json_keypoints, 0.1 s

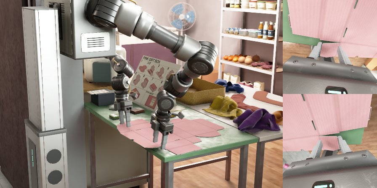R 343 -159 28, -1 20 -98, 5 -98 -20, 52. L 332 150 28, 1 -20 -98, 4 -98 20, 52. Base. Camera -597 -1702 707, 47 85 -24, 88 -48 0
{"right": {"points": [343.5, -183.4, 145.2, 340.9, -123.8, 35.1, 344.3, -193.9, 20.4]}, "left": {"points": [330.8, 174.7, 145.3, 333.8, 115.1, 35.1, 331.1, 185.6, 20.4]}, "base": [0.0, 0.0, 0.000]}

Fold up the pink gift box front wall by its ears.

{"right": {"points": [334.3, -203.8, 150.5, 337.6, -128.0, 52.7, 340.9, -183.1, 28.7]}, "left": {"points": [319.8, 196.3, 150.0, 329.7, 120.7, 52.5, 328.6, 176.1, 28.2]}, "base": [-0.1, 0.0, 0.000]}
